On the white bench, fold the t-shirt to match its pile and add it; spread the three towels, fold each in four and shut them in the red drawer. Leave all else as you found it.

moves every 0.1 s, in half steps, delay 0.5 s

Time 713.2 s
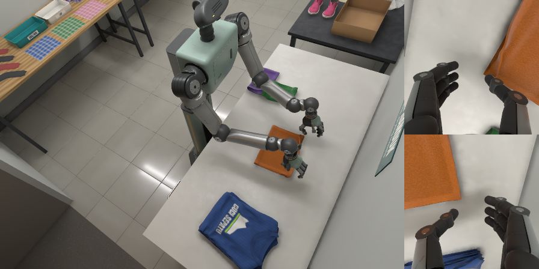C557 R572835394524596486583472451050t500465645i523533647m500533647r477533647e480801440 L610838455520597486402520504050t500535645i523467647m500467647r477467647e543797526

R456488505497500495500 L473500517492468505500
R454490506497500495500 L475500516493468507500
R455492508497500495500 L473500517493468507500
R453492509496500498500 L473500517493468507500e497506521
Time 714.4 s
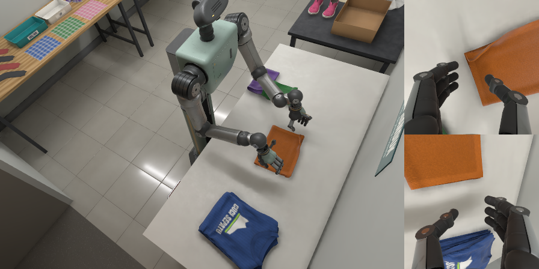C557 R542828397534592480579461453050t500465645i523533647m500533647r477533647e454808455 L592838466518597483425503434050t500535645i523467647m500467647r477467647e544801543

R462500508 L480510510495478503500e479508509
hold
hold
R500500500
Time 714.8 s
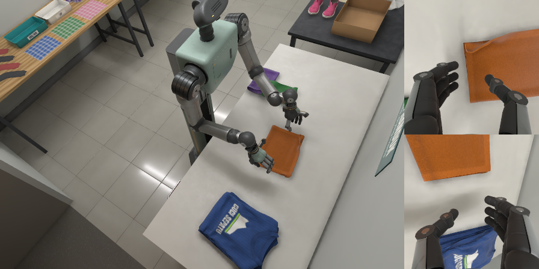C557 R531827399537590478578457454050t500465645i523533647m500533646r477533647e447808467 L586840469517597482442495419050t500535645i523467647m500467647r477467647e539803548

R498498501499500498500
hold
L500496504498500501500 B500499500
L503498505 B500497500
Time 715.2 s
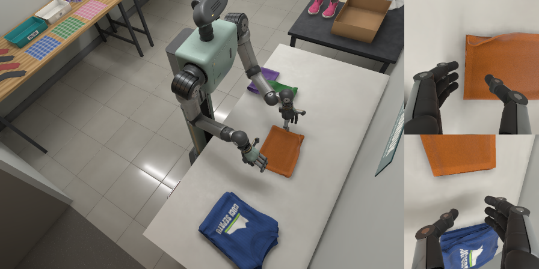C557 R528828400537590478578457454050t500465645i523533647m500533646r477533647e445807471 L585842470517597481448493415050t500535645i523467647m500467647r477467647e537804549

L503498505 B499496500
L503500508 B499495500
L505498511 B499494501
L509498513 B499492501
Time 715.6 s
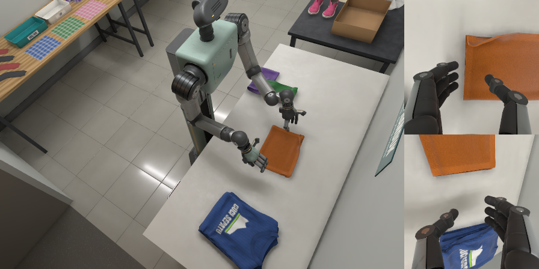C557 R528827400538590477577456454050t500465645i523533647m500533646r477533647e444807472 L585841470517597481448493415050t500535645i523467647m500467647r477467647e537804549

L511498514 B499491501
L510500515 B499490500
L511498514 B499490500
L514498517 B498488501
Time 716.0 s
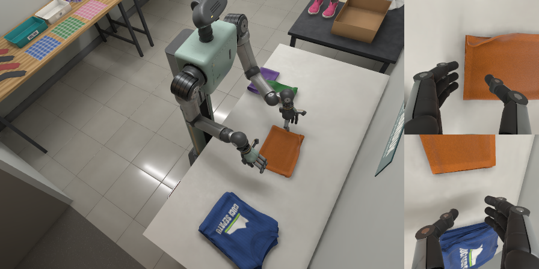C557 R526827398538590477577456454050t500465645i523533647m500533646r477533647e443807470 L585841470517597481448492415050t500535645i523467647m500467647r477467647e534805548

L515498519 B498487501
L516498521 B498487501
L516498521 B498486501
L517500523 B498485501
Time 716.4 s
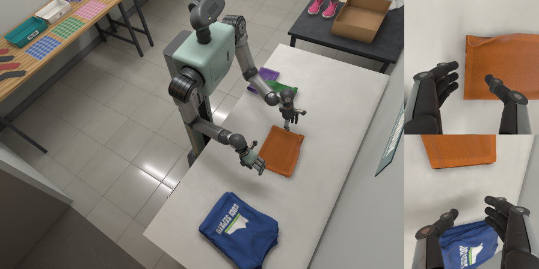C557 R524828395538590477577456454050t500465645i523533647m500533646r477533647e440807467 L585841470517597481448492415050t500535645i523467647m500467647r477467647e531805546

L520500523 B498485501
L519498523 B498485501
L519498526 B498484501
L519498526500502500500 B498483501
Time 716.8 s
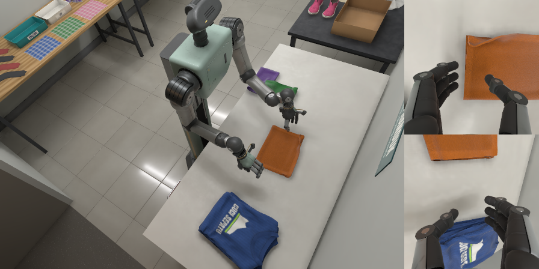C557 R520827391538590478578456455050t500465645i523533647m500533646r477533647e437807463 L585841470517597481448492415050t500535645i523467647m500467647r477467647e526805543

L521498525 B498483501
L519498523 B498484500
L522498527 B498483500
L522498527 B498483501
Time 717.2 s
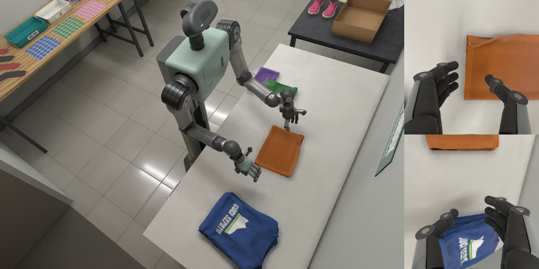C557 R516827386538590478578456455050t500465645i523533647m500533646r477533647e432807457 L585842470517597481448492415050t500535645i523467647m500467647r477467647e520805538

L519498526 B498484502
L519500526 B497484501
L520500525 B497484501
L519498523 B498484501
